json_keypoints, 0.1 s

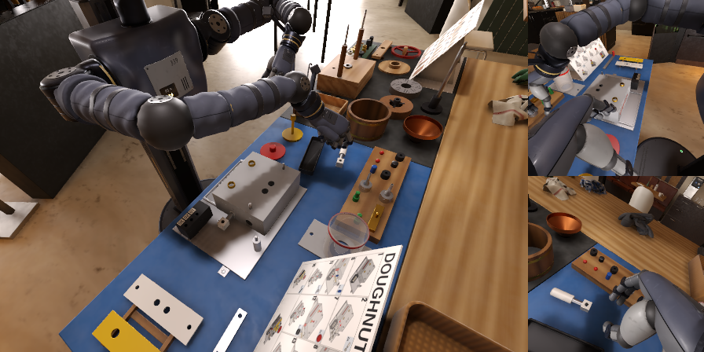R 562 184 136, -7 24 -97, 97 22 -1, 34, tips 15 23 124, 24 71 125, 7 72 125, -10 40 66, -21 39 59. L 299 198 220, -44 -37 -82, -64 77 0, 96, tips 15 10 124, 21 -102 125, 4 -104 125, -12 -104 122, -28 -102 103. Base. Camera 762 -371 625, -43 50 -75, 80 60 -5
{"right": {"points": [570.2, 154.7, 252.2, 535.9, 178.0, 136.5, 588.2, 190.0, 135.8], "thumb": [14.6, 22.6, 123.8], "index": [23.8, 70.9, 125.2], "middle": [6.5, 71.5, 125.0], "ring": [-9.6, 40.2, 65.6], "little": [-21.5, 39.1, 59.3]}, "left": {"points": [352.3, 242.6, 318.1, 262.1, 242.8, 220.0, 336.7, 154.0, 219.8], "thumb": [15.2, 9.6, 123.8], "index": [21.0, -102.4, 125.3], "middle": [4.0, -104.0, 125.3], "ring": [-12.5, -103.9, 121.6], "little": [-28.1, -102.4, 103.2]}, "base": [0.0, 0.0, 0.000]}

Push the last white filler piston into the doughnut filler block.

{"right": {"points": [586.2, 190.9, 239.6, 552.2, 216.6, 124.4, 604.1, 229.3, 124.2], "thumb": [14.7, 23.2, 123.8], "middle": [6.5, 71.6, 125.0], "ring": [-9.6, 39.4, 65.6], "little": [-21.3, 39.2, 59.4]}, "left": {"points": [352.1, 242.2, 318.3, 261.9, 242.2, 220.2, 336.6, 153.5, 220.0], "thumb": [15.1, 9.7, 124.2], "index": [21.1, -103.2, 125.2], "middle": [4.0, -104.2, 125.3]}, "base": [0.1, 0.0, 0.000]}
